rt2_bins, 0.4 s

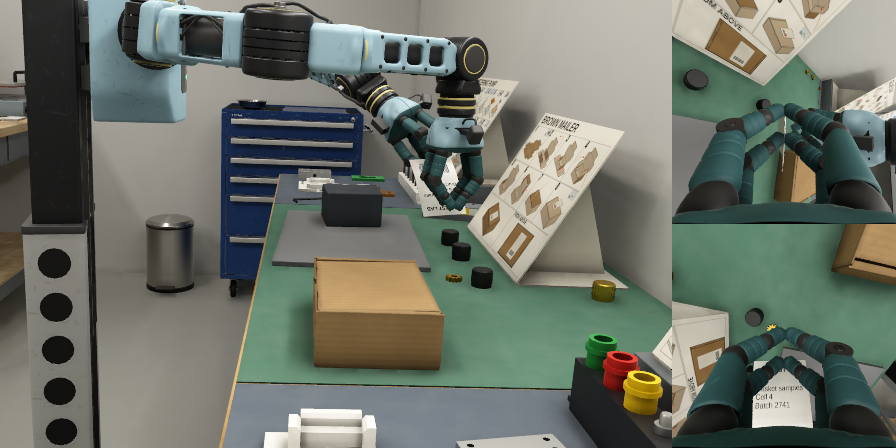R 534 -383 147, 2 0 -100, -100 0 -2, 0, tips 19 -5 131, 19 8 130, -19 6 130, -19 -7 130. L 549 -266 199, 50 -65 -58, 0 -67 74, 0, tips 19 7 131, 19 -7 130, -19 -6 131, -19 7 130. Base. Camera 84 -1444 357, 23 95 -22, 97 -23 4

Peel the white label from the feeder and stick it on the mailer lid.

0 128 128 128 128 128 128 255 128 128 128 128 128 128 128 128 128 128 128 128 128 128 128 128 128 128 255 128 128 128 128 128 128 128 128 128 128 128 128 122 115 125
